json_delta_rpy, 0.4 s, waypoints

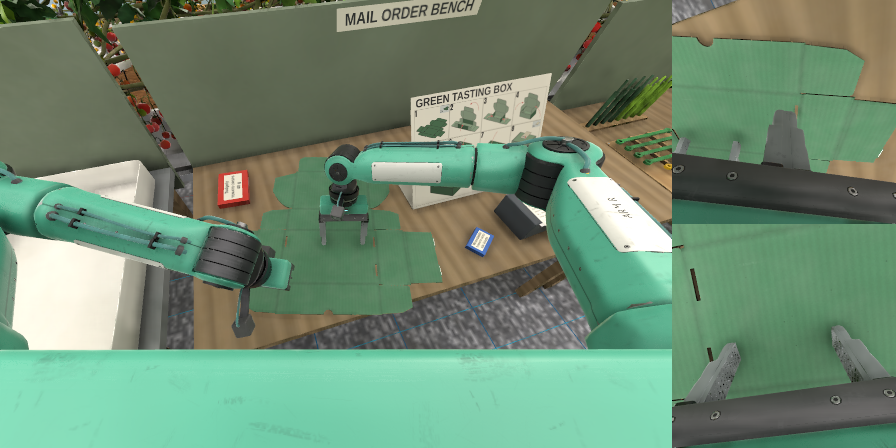R 501 -19 31, -32 -1 -95, -1 100 0, 90. L 354 127 103, 25 -10 -96, 17 98 -6, 0. Base. Head 0 55. Camera 127 1 637, 57 0 -82, 0 -100 0

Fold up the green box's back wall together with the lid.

{"right": {"position": {"x": -32.2, "y": 0.6, "z": 2.1}, "rotation": {"roll": 0.3, "pitch": -18.0, "yaw": -0.1}}, "left": {"position": {"x": 111.2, "y": 42.6, "z": 17.0}, "rotation": {"roll": 2.1, "pitch": 8.1, "yaw": -23.8}}, "base": {"forward": -0.1, "left": -0.1, "turn_left": 0.0}}
